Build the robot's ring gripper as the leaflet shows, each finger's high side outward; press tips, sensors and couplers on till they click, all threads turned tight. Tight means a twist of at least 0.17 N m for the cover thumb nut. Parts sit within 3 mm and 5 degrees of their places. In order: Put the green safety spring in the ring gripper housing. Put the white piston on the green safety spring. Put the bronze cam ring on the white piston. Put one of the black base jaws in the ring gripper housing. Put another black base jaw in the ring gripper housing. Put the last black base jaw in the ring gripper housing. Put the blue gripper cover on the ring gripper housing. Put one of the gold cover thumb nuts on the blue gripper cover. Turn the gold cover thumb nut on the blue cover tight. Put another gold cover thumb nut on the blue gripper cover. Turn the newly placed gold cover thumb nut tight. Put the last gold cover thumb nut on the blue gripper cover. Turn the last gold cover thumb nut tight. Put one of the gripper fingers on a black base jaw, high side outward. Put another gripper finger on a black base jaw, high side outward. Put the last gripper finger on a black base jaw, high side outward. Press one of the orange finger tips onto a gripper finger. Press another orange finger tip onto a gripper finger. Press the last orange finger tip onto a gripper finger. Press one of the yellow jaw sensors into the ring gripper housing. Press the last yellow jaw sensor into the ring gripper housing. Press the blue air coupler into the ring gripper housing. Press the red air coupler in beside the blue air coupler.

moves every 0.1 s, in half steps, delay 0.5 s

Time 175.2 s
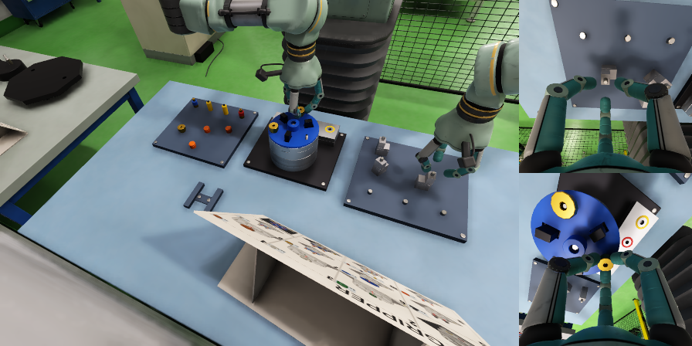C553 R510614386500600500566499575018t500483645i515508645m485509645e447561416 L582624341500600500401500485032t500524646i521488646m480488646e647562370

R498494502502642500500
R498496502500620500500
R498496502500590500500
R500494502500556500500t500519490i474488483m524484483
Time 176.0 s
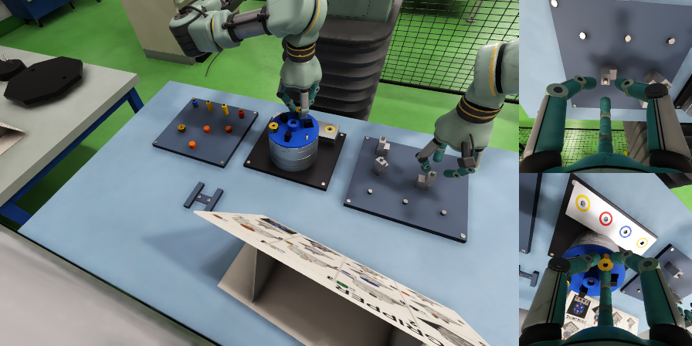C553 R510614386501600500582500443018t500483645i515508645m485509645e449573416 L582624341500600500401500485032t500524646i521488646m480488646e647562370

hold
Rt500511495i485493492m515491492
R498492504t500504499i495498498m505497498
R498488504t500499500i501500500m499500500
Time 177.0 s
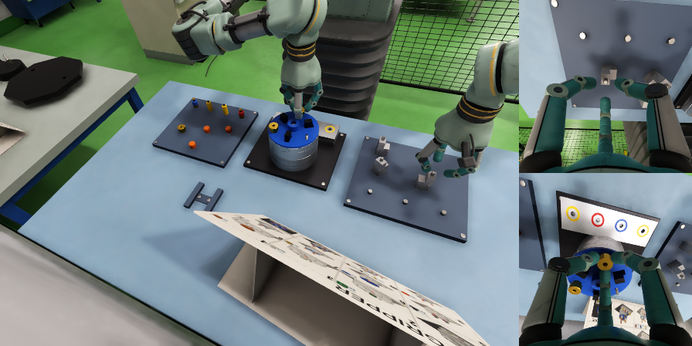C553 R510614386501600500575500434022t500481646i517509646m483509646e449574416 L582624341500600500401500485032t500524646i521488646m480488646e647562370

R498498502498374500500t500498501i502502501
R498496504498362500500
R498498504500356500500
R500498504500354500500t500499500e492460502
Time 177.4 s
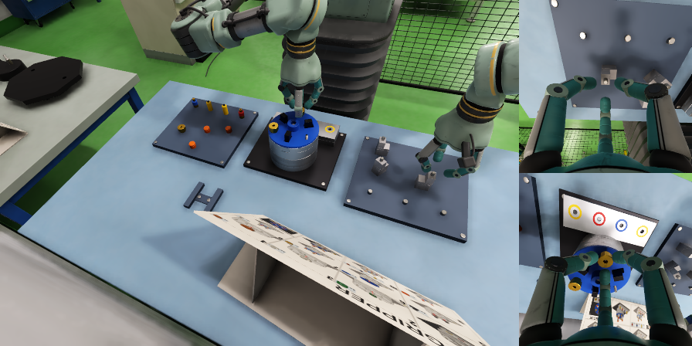C553 R510612386501600500581500442025t500479645i518510645m482510645e449572415 L582624341500600500401500485032t500524646i521488646m480488646e647562370

R500498502500354500500
R500498502498356498500
R498496504498356498500
R498496504498356498500
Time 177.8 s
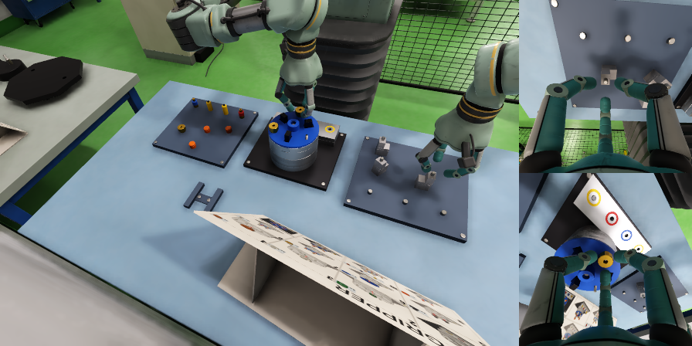C553 R510612386500600500599500513030t500477646i520512646m480511646e448565416 L582624341500600500401500485032t500524646i521488646m480488646e647562370

R498496504500354500500
R498498504500354500500
R500498502500354500500
R500498502498354498500
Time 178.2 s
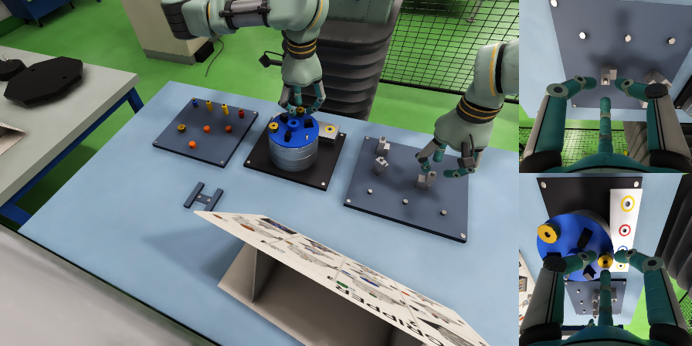C553 R510612386500600500570500572031t500476646i520512646m480511646e447559416 L582624341500600500401500485032t500524646i521488646m480488646e647562370

R500498502498354498500e500476502
R498496504498354498500
R498498504498354500500
R498498504498354500500
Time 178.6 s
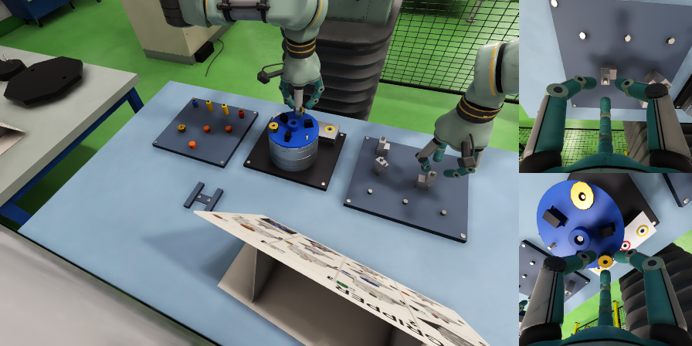C553 R510612386500600500490500599031t500476646i520512646m480511646e447552417 L582624341500600500401500485032t500524646i521488646m480488646e647562370

R498498504500354500500
R498496502500354500500
R498496502500356498500
R500498502498356498500
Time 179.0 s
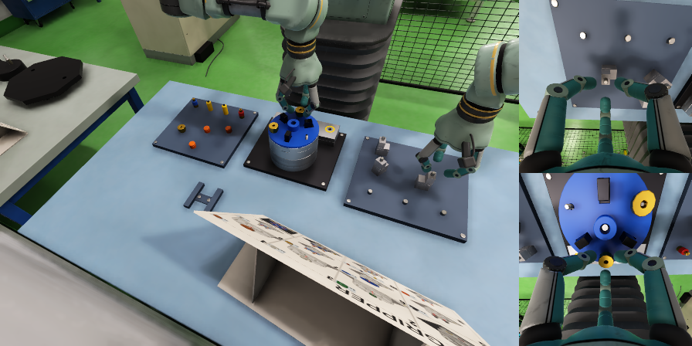C553 R510612386501600500430501571031t500476646i520512646m480511646e447548417 L582623341500600500401500485032t500524646i521488646m480488646e647562370

R500498504498354498500
R500498504498354500500
R498496504498354500500
R498498502500354500500
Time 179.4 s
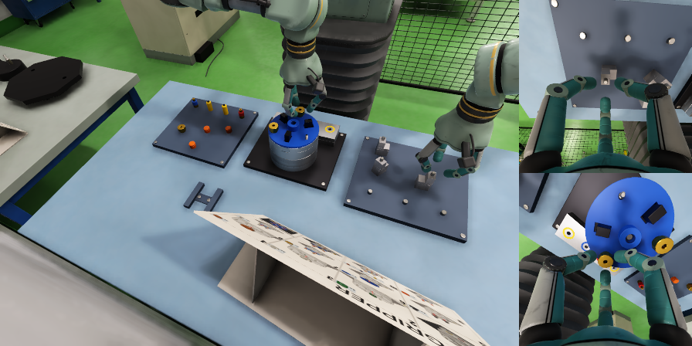C553 R510612386501600500400501492031t500476646i520512646m480511646e448543418 L582624341500600500401500485032t500524646i521488646m480488646e647562370

R498498502500354500500
R500498502500358498500
R500502504500382498500
R500504504498410498500
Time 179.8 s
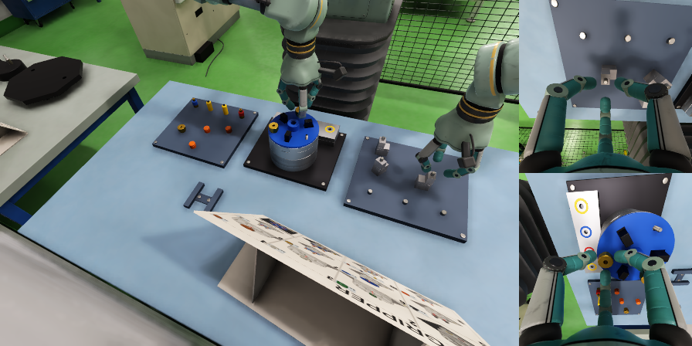C553 R510612386501600500434500425031t500476646i520512646m480511646e449538418 L582624341500600500401500485032t500524646i521488646m480488646e647562370

R498504504498446500500
hold
R498500502
R500498502500496500500
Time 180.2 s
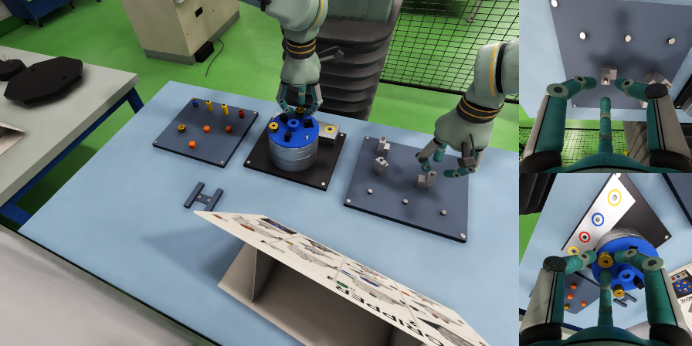C553 R510612386501600501495501400031t500476646i520512646m480511646e450535418 L582624341500600500401500485032t500524646i521488646m480488646e647562370

R500498502
hold
hold
R498498504
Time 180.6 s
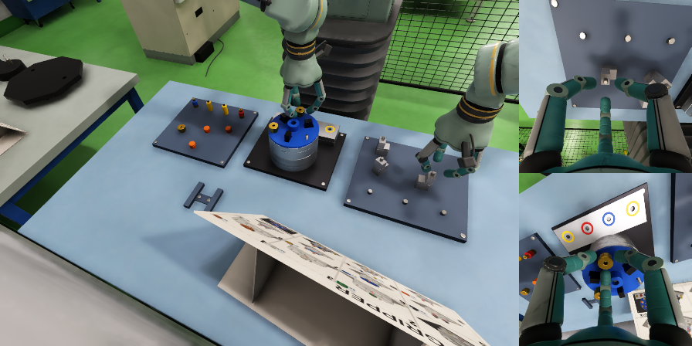C553 R510613386501600500526500403031t500476646i520512646m480511646e450535418 L582624341500600500401500485032t500524646i521488646m480488646e647562370

hold
hold
R498500504
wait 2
R498502502t500504500i497498500m504498500
R498504502
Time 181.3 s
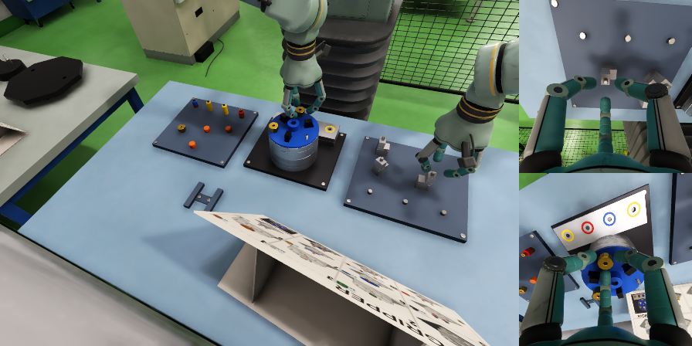C553 R510613386501600500527500404031t500476646i520512646m480511646e450535418 L582624341500600500401500485032t500524646i521488646m480488646e647562370

Rt500504500i497498500m504498500
R498500502500502500500t500501500i498499499m503499499
R500498504500516500500t500509496i488493494m512493494
R500498504500536500500t500516492i480488488m520488488e498518496
R500498504500574500500i479488487m520488487
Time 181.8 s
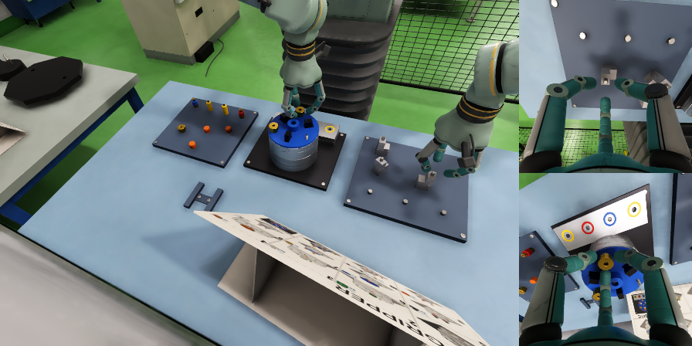C553 R510614386501600500527500404025t500479646i518511646m482510646e450535418 L582624341500600500401500485032t500524646i521488646m480488646e647562370

R498498504500610500500
R500498504500636500500t500515492i479488487m520488487
R500496504502650500500t500516492i478488487m521488487
R500496504502654500500t500518490i475486484m523486484
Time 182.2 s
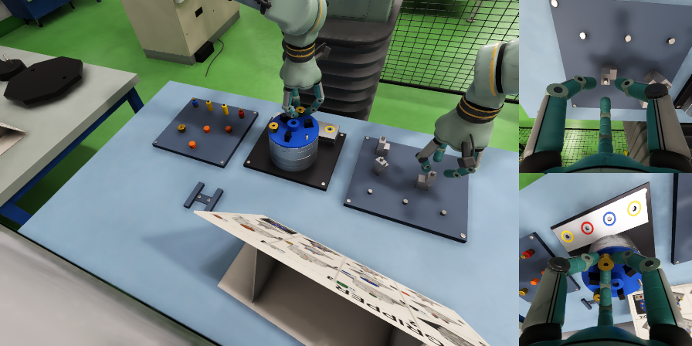C553 R510614386501600500516500401019t500482645i516509645m486509645e450536418 L582624341500600500401500485032t500524646i521488646m480488646e647562370

R500496502502656500500t500521488i473485481m526485481
R500496502500656502500
R500496502500658502500
R498496502500658502500
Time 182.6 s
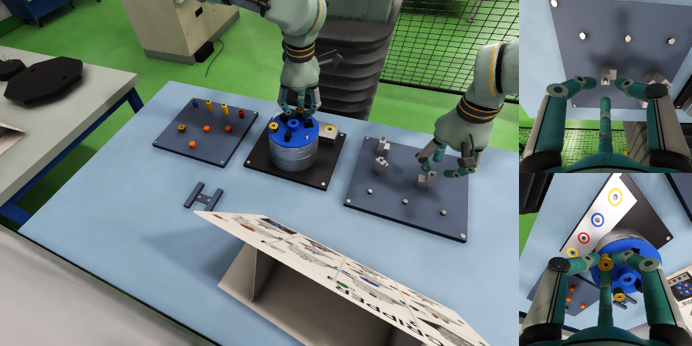C553 R510614386501600500459501409019t500483645i516509645m486508645e449540418 L582624341500600500401500485032t500524646i521488646m480488646e647562370

R498496502500658500500
R498496502500658500500
R498496502500658500500
R498496502500658500500e498540496
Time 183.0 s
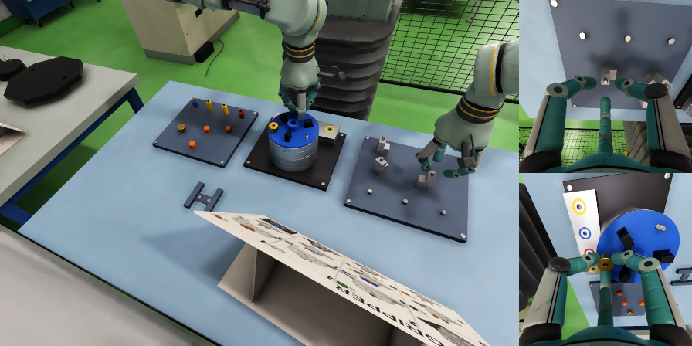C553 R510615386501600501405501469018t500483645i515509645m486508645e448543417 L582624341500600500401500485032t500524646i521488646m480488646e647562370

R498496502500656500500
R498496502502656500500
R498496502502656500500
R498496502502658500500
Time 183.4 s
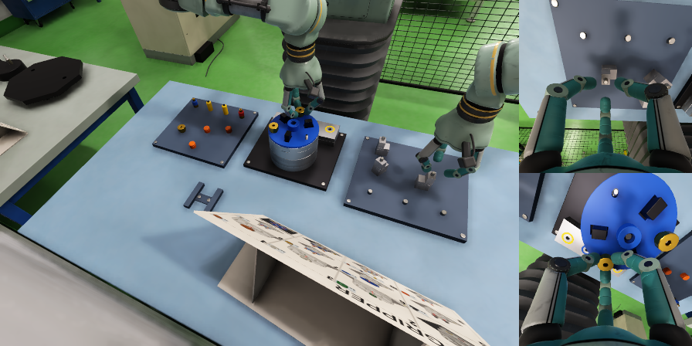C553 R510615386501600500413501550018t500483645i515509645m486508645e447548417 L583624341500600500401500485032t500524646i521488646m480488646e647562370

R496496502502658502500
R496496502502658502500e504548496 Le496502500
R498496504500658502500i474483481m527485480
R498496504500658500500
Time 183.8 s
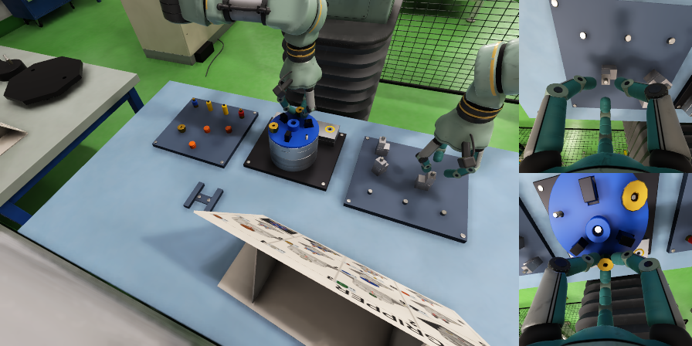C553 R510615386501600500488500599018t500483645i515509645m486508645e446554417 L583624341500600500401500485032t500524646i521488646m480488646e647562370

R498496504500656500500
R496496504502656500500
R498496504502656500500
R498496504502658500500
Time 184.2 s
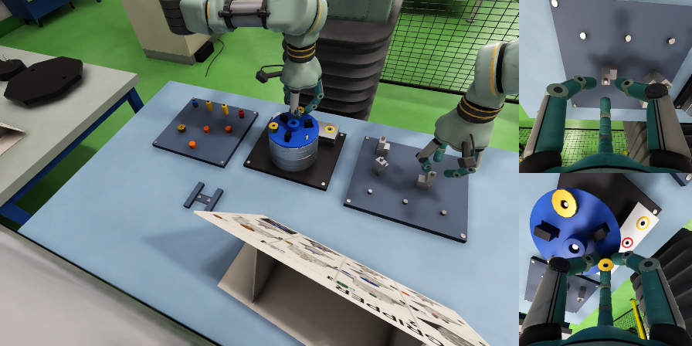C553 R510615386501600500558499582018t500483645i515509645m486508645e447561416 L583623341499600500401499485032t500524646i521488646m480488646e647562370

R498496504502652500500e510532498
R498496504502628500500
R498494504500594502500
R498494504500558502500
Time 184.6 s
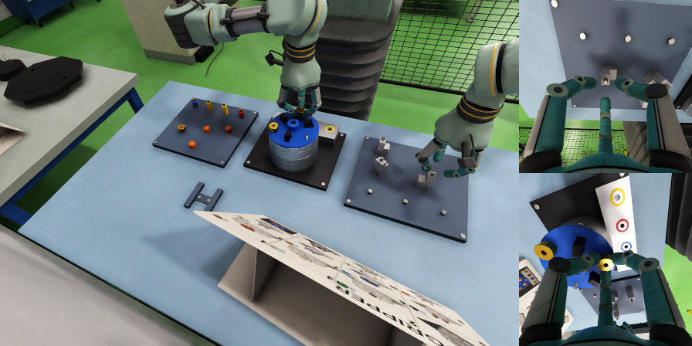C553 R510615386501600500600499502018t500483645i515509645m486509645e447568416 L582624341500600500401500485032t500524646i521488646m480488646e647562370

hold
hold
Ri472484480
hold
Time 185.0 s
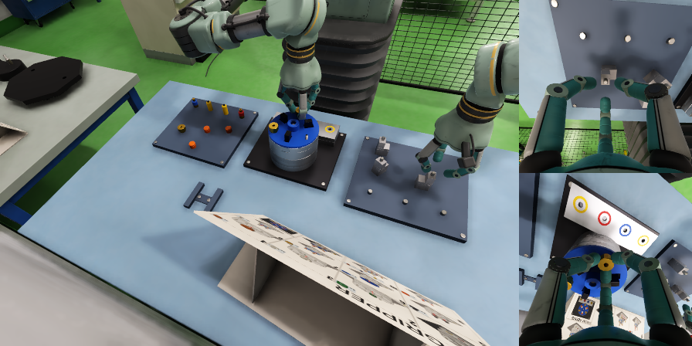C553 R510615386501600500583500444018t500483645i516509645m486509645e449573416 L582624341500600500401500485032t500524646i521488646m480488646e647562370

hold
R498492504t500516492i478487486m520487486
R498488504t500505497i492495496m507495496
R498484504t500499500i501500500m500501500
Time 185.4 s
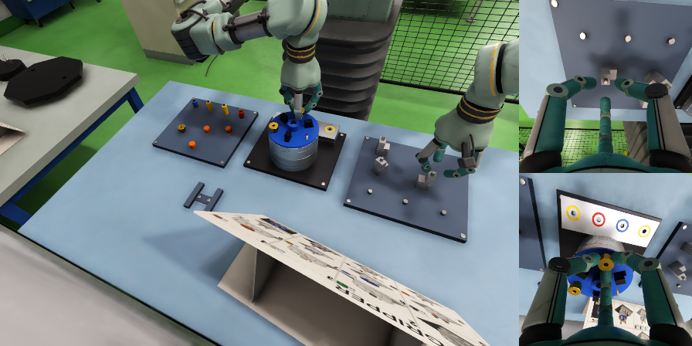C553 R510615386500600500575500434018t500483645i516509645m486509645e449574416 L582624341500600500401500485032t500524646i521488646m480488646e647562370

R500484504500496500500t500498500i502501500m499501500
R500486504500484498500t500498500m499501500
R500492504500464500500
R498498504500428500500
R498498502498396500500m500500499
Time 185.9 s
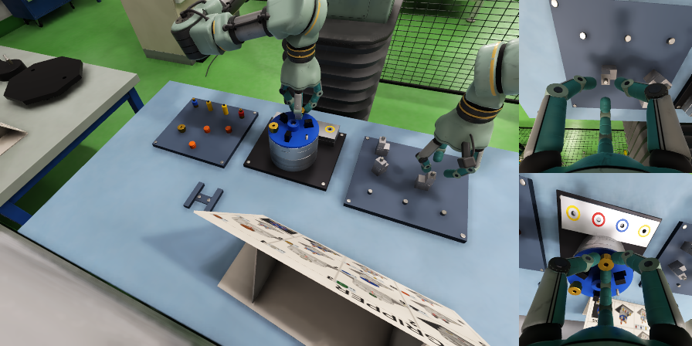C553 R510614386500600501575500434020t500482645i516510646m485509645e449573416 L582624341500600500401500485032t500524646i521488646m480488646e647562370

R498498502498372498500
R500498504500360498500
R500498504500356500500
R500498504500356500500
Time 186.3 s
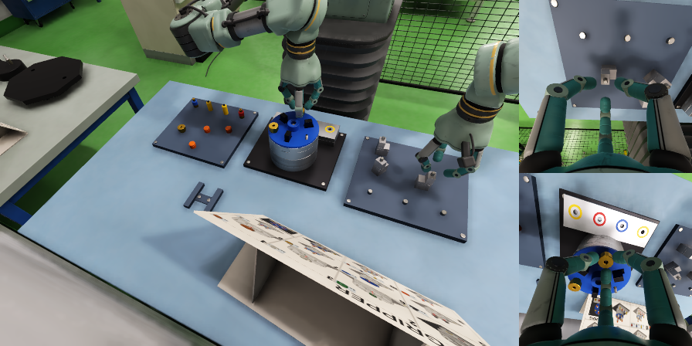C553 R510613386500600501585500447024t500480645i518510646m483510646e449571416 L582623341500600500401500485032t500524646i521488646m480488646e647562370

R500498502498356500500
R498496502498354498500e494466504
R498496504498354498500
R498498504500354498500
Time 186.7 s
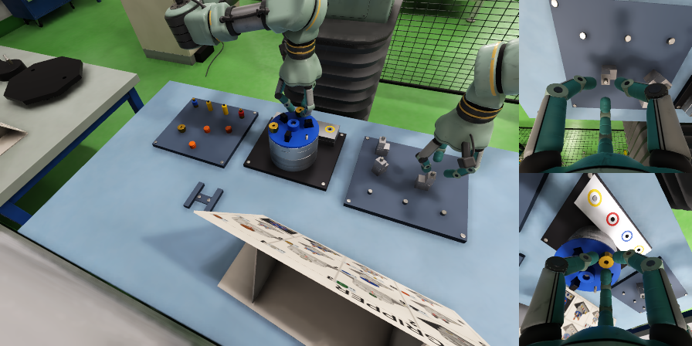C553 R510613386500600500599500514024t500480645i518511646m483510645e447564416 L582624341500600500401500485032t500524646i521488646m480488646e647562370

R498498504498354500500
R498498504498354500500
R500496502498354500500
R500496502500354500500
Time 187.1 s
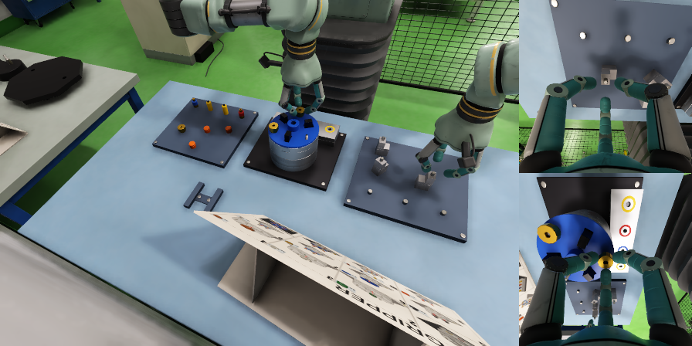C553 R510613386501600500561500579024t500480645i518511646m483510645e447558416 L582624341500600500401500485032t500524646i521488646m480488646e647562370

R500498502500354498500
R498498502500354498500i501500500m499501500
R498498504498354498500t500498501i502501501m497501501
R498496502498354498500
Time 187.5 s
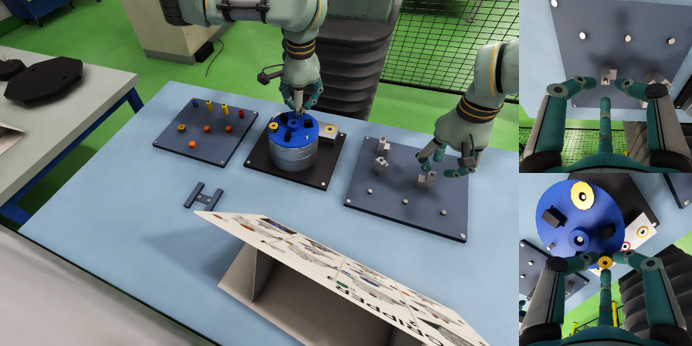C553 R510613386500600500488500599024t500480645i518511646m483510645e446552417 L582624341500600500401500485032t500524646i521488646m480488646e647562370

R498498504498354498500t500497501e506478502
R498496504498354500500i501501500m498501501
R500498504498354500500
R500496502498354500500
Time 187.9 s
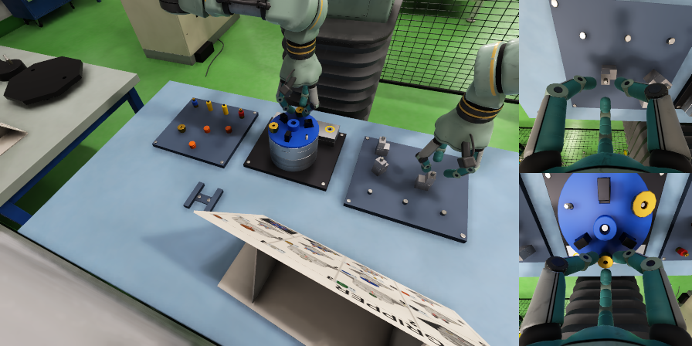C553 R510613386501600500422500563026t500479645i519511646m482511645e447546417 L582624341500600500401500485032t500524646i521488646m480488646e647562370

R500498502500354500500i501500500
R498498502500354500500
R498498502500354498500
R498498504500354498500
